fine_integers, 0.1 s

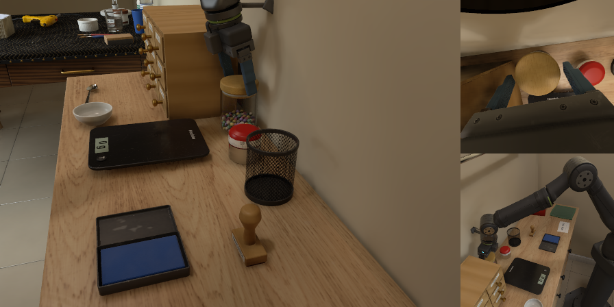R 693 -222 111, 20 -16 -97, -61 -79 0, 92. Camera -2 -553 376, 78 39 -49, 46 -89 2
69329,-22219,11134,28691,-9818,3765,9224

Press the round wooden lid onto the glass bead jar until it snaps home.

69509,-22305,13634,28692,-9823,3777,9224
